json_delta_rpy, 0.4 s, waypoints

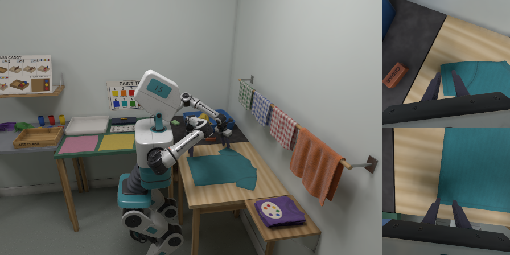R 295 147 52, 1 -1 -100, -1 -100 1, 39. L 584 238 42, 29 18 -94, 54 -84 0, 36. Base. Camera -9 -1401 1024, 17 88 -44, 98 -18 2

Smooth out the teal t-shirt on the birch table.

{"right": {"position": {"x": -1.2, "y": 3.4, "z": -3.0}, "rotation": {"roll": 0.2, "pitch": 0.0, "yaw": 0.0}}, "left": {"position": {"x": -0.6, "y": -0.5, "z": 0.7}}, "base": {"forward": -0.4, "left": 0.0, "turn_left": 0.0}}
